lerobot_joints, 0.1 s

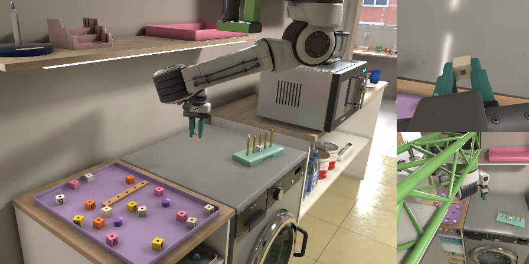R joints -49 72 99 101 -70 -85 7, 753 -43 140, 0 0 -100, -88 -47 0, 23. Torso joints 579. Base. Camera -88 896 624, 62 -70 -35, -74 -67 3
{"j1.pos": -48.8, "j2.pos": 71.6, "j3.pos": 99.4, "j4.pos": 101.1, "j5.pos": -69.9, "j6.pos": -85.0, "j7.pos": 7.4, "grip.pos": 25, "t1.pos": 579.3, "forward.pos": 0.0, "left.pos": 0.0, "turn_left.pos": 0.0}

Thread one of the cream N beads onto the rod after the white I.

{"j1.pos": -42.8, "j2.pos": 71.8, "j3.pos": 99.1, "j4.pos": 104.3, "j5.pos": -69.9, "j6.pos": -86.3, "j7.pos": 4.5, "grip.pos": 15, "t1.pos": 579.1, "forward.pos": 0.0, "left.pos": 0.0, "turn_left.pos": 0.0}
